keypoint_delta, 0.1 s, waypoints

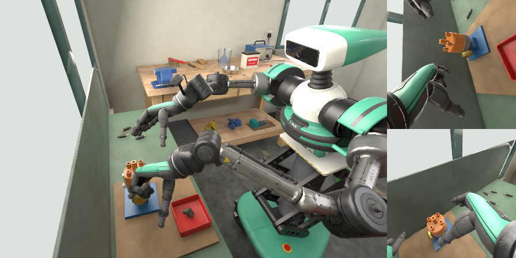R -140 351 503, -34 75 -57, -85 0 52, 96, tips 15 -13 123, 21 104 125, 4 106 126, -13 107 122, -28 104 102. L -113 409 297, -38 78 -50, 74 -6 -66, 71, tips 15 12 123, 15 -106 123, 6 -43 74, -10 -40 66, -22 -39 59. Base. Camera 587, 0 54 84, 100 0 0

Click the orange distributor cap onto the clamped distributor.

done
